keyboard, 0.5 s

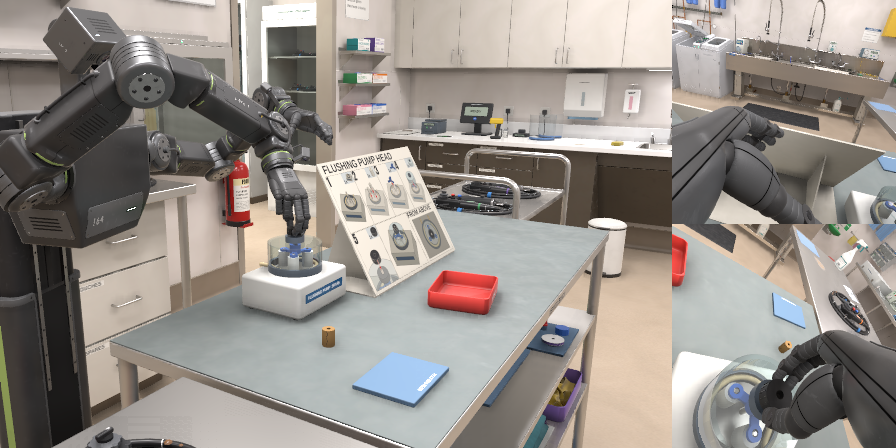R -78 290 1162, 0 100 0, 47 0 -88, 24, tips 11 20 104, 20 56 105, 4 57 104, -9 35 47, -18 35 43. L -67 146 1470, 6 61 -79, -99 14 3, 81, tips 13 10 103, 18 -89 104, 3 -89 105, -11 -90 102, -24 -88 86. Base. Camera 1345, 0 24 97, 100 -1 0

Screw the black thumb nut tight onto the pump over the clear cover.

R> a1 q51 z14 thumb 0 -12 1 index -1 9 1 middle 0 9 1 ring 0 0 1 little -1 0 1 L> s1
